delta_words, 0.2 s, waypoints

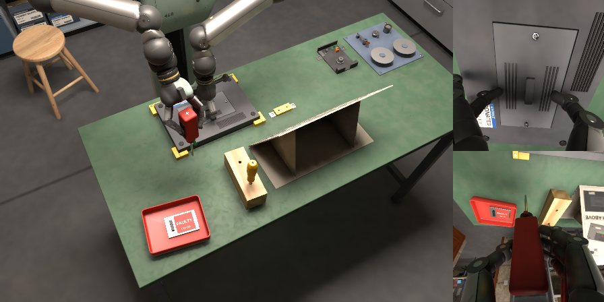R -102 925 671, 31 85 -43, 81 0 59, 36, tips 0 -29 144, 23 25 147, 0 25 146, -23 23 146. L -68 1136 905, -1 100 0, 47 1 -88, 77, tips 0 45 138, 23 -102 129, 0 -49 140, -23 -103 129. Base. Camera 1183, 1 85 53, 100 -1 0

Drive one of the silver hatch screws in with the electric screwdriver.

R near 2 tipaway 0 close 15t500523492i500487496m500486496r500490497 L right 2 down 13 tipaway 1 open 24t500515508i500500500m500492509r500500500 B500500500
